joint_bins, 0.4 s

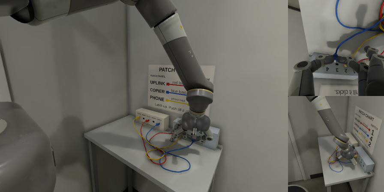R joints -7 56 -23 98 -87 -32 4, 720 -57 74, 40 14 -91, -27 96 4, 7, tips 0 -18 159, 30 94 176, 0 12 161, -30 94 176. Torso joints 913. Camera 126 -241 421, 75 62 -23, 64 -77 1

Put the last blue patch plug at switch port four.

129 140 126 113 126 133 144 0 128 127 128 128 128 128 128 130 129 128 128 128 128
